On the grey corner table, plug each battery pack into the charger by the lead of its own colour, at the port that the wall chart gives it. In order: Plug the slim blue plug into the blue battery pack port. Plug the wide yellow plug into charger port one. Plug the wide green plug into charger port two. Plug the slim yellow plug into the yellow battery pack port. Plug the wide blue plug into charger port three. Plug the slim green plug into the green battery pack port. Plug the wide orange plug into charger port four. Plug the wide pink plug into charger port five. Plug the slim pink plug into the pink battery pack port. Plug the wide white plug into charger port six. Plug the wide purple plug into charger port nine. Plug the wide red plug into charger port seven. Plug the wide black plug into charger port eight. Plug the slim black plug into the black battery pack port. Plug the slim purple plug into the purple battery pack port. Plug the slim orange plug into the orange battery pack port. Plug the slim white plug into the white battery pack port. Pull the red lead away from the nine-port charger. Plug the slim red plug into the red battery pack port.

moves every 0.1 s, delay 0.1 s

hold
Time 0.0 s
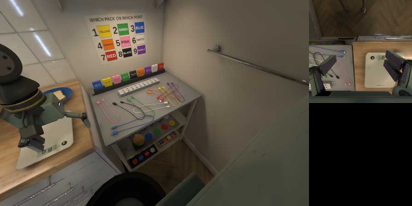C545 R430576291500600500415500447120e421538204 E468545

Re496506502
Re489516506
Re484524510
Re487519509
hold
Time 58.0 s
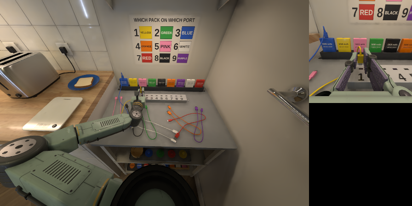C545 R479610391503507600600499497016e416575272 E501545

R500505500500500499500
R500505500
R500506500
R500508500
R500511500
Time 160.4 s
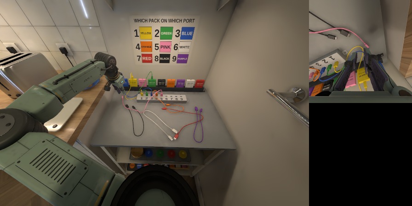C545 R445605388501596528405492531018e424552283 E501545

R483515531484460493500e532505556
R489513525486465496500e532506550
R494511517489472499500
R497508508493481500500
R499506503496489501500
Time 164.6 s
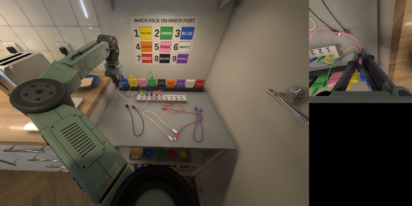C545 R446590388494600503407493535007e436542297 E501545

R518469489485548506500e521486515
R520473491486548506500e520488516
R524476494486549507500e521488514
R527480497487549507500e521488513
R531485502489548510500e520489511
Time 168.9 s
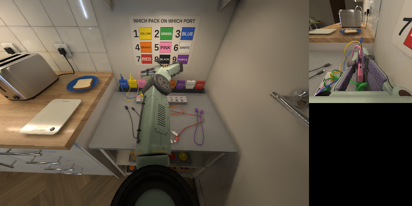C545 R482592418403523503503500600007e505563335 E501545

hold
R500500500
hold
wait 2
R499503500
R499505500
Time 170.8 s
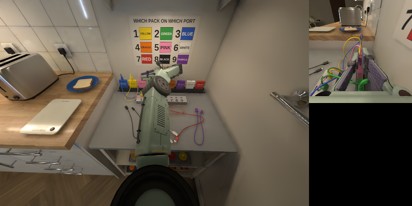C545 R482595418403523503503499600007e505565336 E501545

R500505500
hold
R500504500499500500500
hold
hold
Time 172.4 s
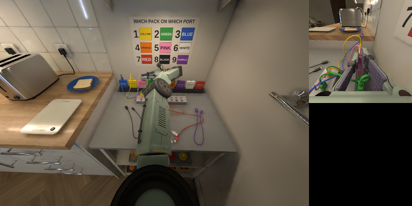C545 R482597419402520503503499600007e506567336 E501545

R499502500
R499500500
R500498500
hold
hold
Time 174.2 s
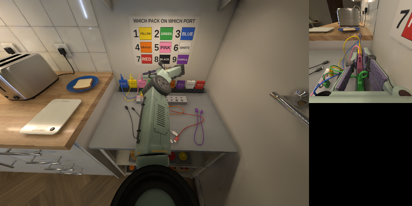C545 R487594418403522507508500600013e505563335 E501545

R505475500500507500500e489473496
R502466500500510500500e480465492
R501462501500511500500
R501473501500508500500
hold
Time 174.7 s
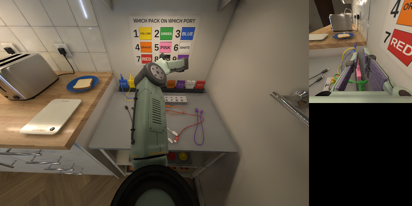C545 R488578419405522522523500597013e497547332 E501545

R500501501
hold
R500500499500500499510
R500500495498500496500
R500501489495500491500
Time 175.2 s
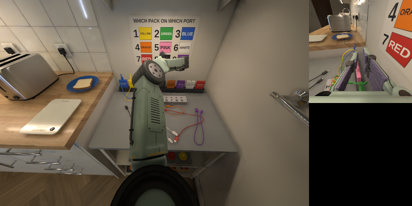C545 R488579418405523522523500597015e497547331 E501545

R501501479491501485500
R501501468488502480500
R504501457486503476500e459471479
R508501450486503474500e456473475
R512500447486504473500e456479474
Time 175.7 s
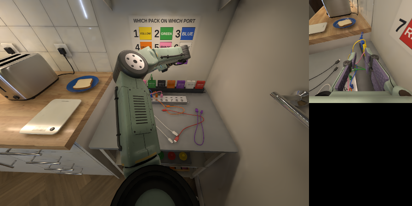C545 R490579401421559518530510595023e478534323 E501545

R515500446485504473500e456487475
R517500447486505473500e458493476
R520500448487506472500e459499477
R522501448487506472500e460506478
R523501449488507472500e461513480
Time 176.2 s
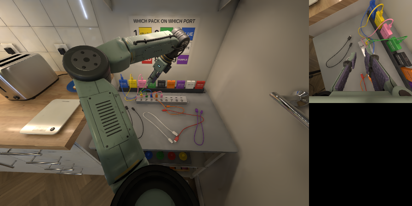C545 R498579376455589510545513589023e460531312 E501545

R525502450489507471500e461520481
R526502450490507471500e463526483
R527506451491507475500e468528486
R529511451493506479500e473527488
R529518453495503487500e482520492
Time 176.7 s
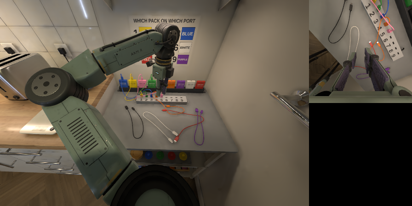C545 R513581348502600497561501580023e439542301 E501545

R529525454e491512497
R528531457e497507501
R528535459e499507504
R525538464e502508507
R524542466e503510510
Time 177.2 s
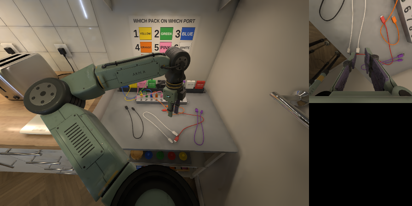C545 R526597327506600495561500579023e438546302 E501545

R518537476e504510510
R512531484e503508508
R505522493
R502515497
R501508499
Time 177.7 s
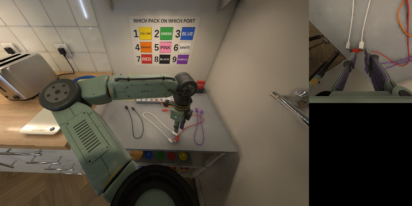C545 R532611320506600495561501579023e439549305 E501545

R500504500
hold
hold
R500500500
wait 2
R496508504500503500500
R492515508500505500500
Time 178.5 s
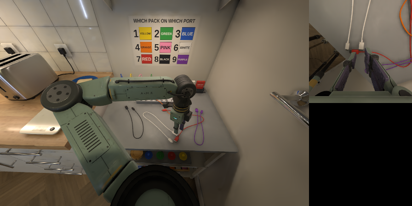C545 R532612319507600494561500579023e439552306 E501545

R490519511500506500500
R491518510501506500500
R494516506
R498514502e498505500
R500511501500500500500e499500500
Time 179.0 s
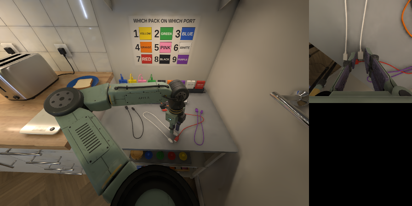C545 R528621324506600494568500573023e436557305 E501545

R500508500e500502501
R500506500e500503501
R500504500
hold
R500501500
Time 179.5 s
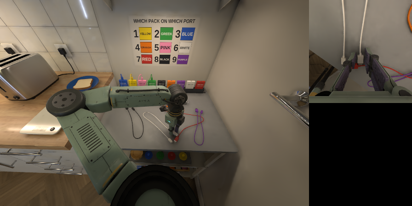C545 R528625324506600494568500573023e436559306 E501545

hold
hold
R500501500500500500477
hold
hold
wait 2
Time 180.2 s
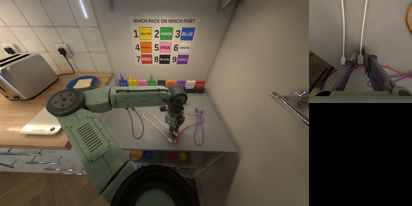C545 R528625324506600495568500573017e436559305 E501545

hold
hold
hold
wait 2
R500496500
R500490500
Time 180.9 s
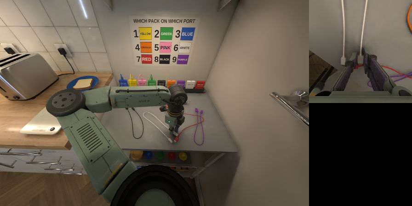C545 R528625324506600494568500573016e436559306 E501545

R500478501503501500500
R500470504509502500500e498482491
R499468515520505500500e496475485
R499471528529508501500
R499476540533509502500
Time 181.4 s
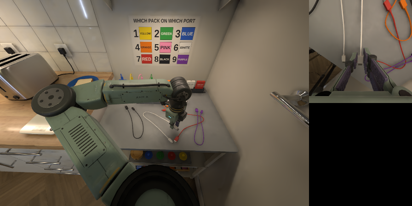C545 R528612328506599513571486569016e436552302 E501545

R499480547533509503500
R498482552533509504500e498490492
R497485552533510506500e500496496
R496489551532510509500e498513505
R496492551532510511500e500518509
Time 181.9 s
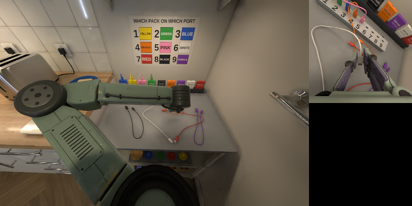C545 R526602355506573568585460535016e434548299 E501545

R496495552532509513500
R496497550532509516500
R496501543532509520500
R496506536531508524500
R497515530527505524500
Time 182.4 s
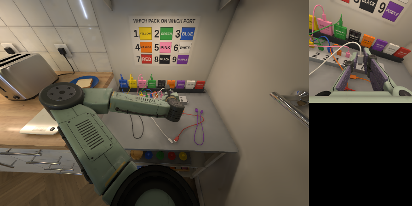C545 R524602379503528596598479502016e439552306 E501545

R498521526520503520500
R499521517511502513500
R500516507505501506500
R500510501501500502500
R499506500
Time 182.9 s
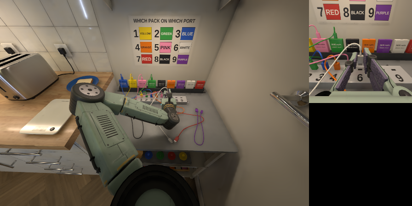C545 R524609386503508600600499497016e445558314 E501545

R500503501
hold
hold
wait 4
R500503500500500499500
R500506499500500498500
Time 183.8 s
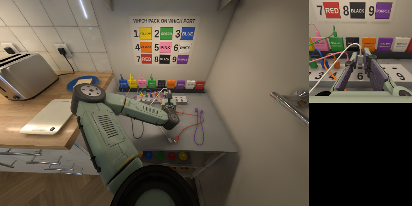C545 R524610386503509600600499497016e445559314 E501545

R500507499
R500506500
R500505500
R500506500
R500509500
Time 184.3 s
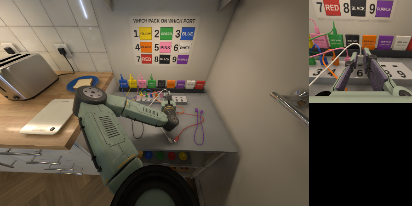C545 R524614386503508600600498497016e445562315 E501545

R500512500
R500514500
R500514501
R500512501
R500511501
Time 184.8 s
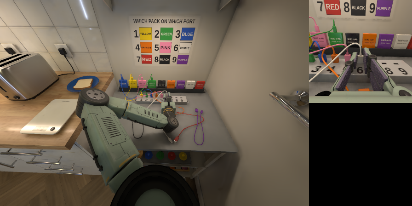C545 R524616386503506600600497497016e446565316 E501545

hold
hold
R500507501
R500502501
R500500501
R500499501
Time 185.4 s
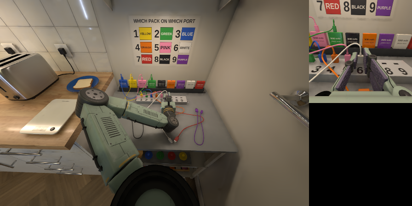C545 R524615386503508600600498497016e446564316 E501545

R500498500
hold
hold
R500499500501500500510
R500499500501500500505
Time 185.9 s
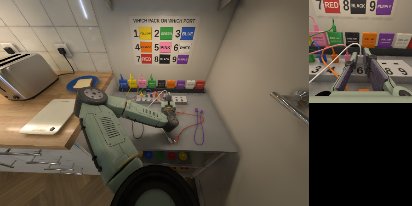C545 R524615386503509600600498497018e445563315 E501545

R500500500
hold
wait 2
R500500495e500497500
R500499488e501495500
R501494477e499495498
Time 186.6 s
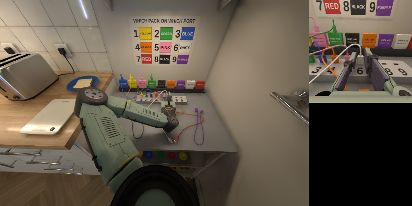C545 R524615385503508600600498497021e445562315 E501545

R504488471498500500503
R509478471487499497500
R514471477476498493500e490475484
R516472482469497491500e491479484
R515479486467496489500e495482488
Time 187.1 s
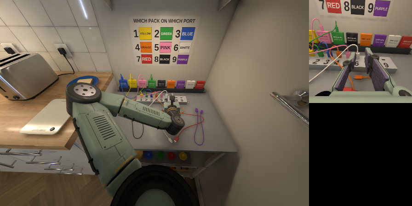C545 R527607373502525597600493499024e443556311 E501545

R517482488465492486500e503486498
R521483488464488484500
R527486487463483481500
R530493488465478481500
R532499490469472482500e537505529
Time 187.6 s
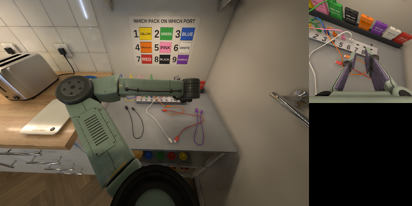C545 R539597365503579561591473531024e449552315 E501545

R534501492473466483500e541503528
R534502494478461485500e539503524
R534502495481458486500e539503521
R532506497485456488500e536503517
R531509499488453489500e532503514
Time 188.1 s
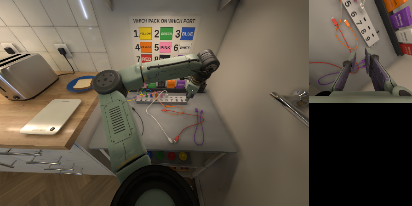C545 R556597362502597524543478588024e470553327 E501545

R528512501491451491500e528504511
R525514503493450492500e525504509
R521515504495451493500e521504507
R519516505496450494500e519504506
R516515506497449494500e517504505
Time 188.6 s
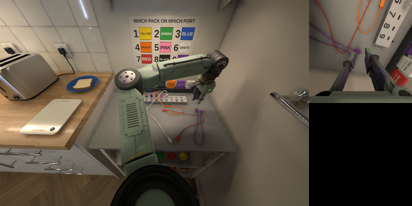C545 R569604363502599511458491590024e482555332 E501545

R513514506497449495500e512503503
R508512505498455496500e508502502
R505510503499464496500e503502501
R502508502500474497500
R501506501500483498500
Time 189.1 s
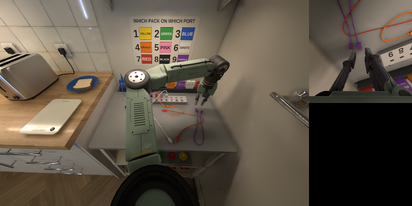C545 R574611365502600508406499535024e487556333 E501545

R500504500500491499500
R500503500
R500502500
hold
hold
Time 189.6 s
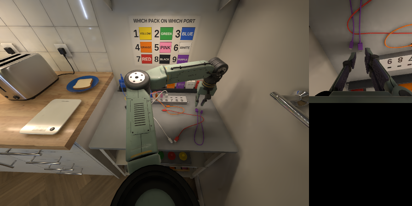C545 R574612365502600508403500524024e486557333 E501545

R500501500500500500497
R500508500500498500500
R500515499500497500497
R500519499500496500500
R500518499500497500500
